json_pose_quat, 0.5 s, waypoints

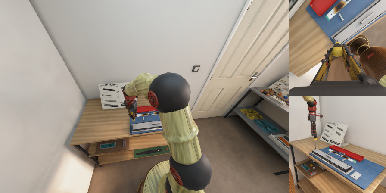R 557 67 223, 0 0 -100, -76 -65 0, 30. Camera 54 161 900, 69 -28 -67, -38 -93 0
{"arm": {"position": [0.557, 0.067, 0.223], "rotation": [0.002, 0.909, -0.416, 0.000], "gripper": 0.030}}

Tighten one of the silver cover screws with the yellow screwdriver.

{"arm": {"position": [0.561, 0.068, 0.220], "rotation": [0.004, 0.530, -0.848, -0.001], "gripper": 0.000}}
